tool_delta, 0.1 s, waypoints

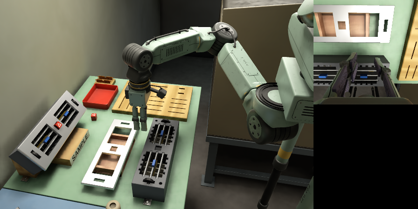R -60 613 713, 1 100 0, 20 0 98, 42. Base. Camera 706, -1 61 80, 100 2 0

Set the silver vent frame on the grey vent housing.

R540467501500501500517 B500500500
